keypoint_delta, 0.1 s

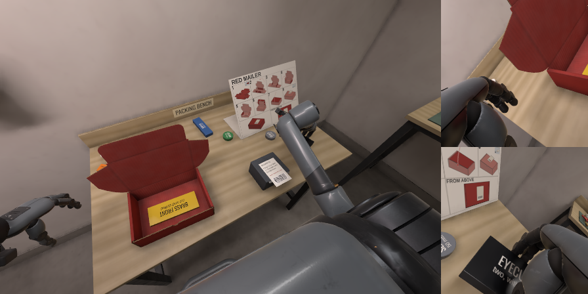R 336 537 509, 0 100 0, 74 -1 67, 60, tips 17 6 124, 27 82 125, 6 82 125, -16 82 121. L -448 501 142, -1 100 0, -3 0 -100, 82, tips 16 2 123, 28 -95 125, 6 -96 125, -17 -96 121. Base. Head -24 50. Camera 652, 0 77 64, 100 0 0

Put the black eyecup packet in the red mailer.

R455498472515500504485502492t501522499i499487499m500494499r500497500 L500500500t501500500i500500500m500500500r500500500 B500500500 E501500
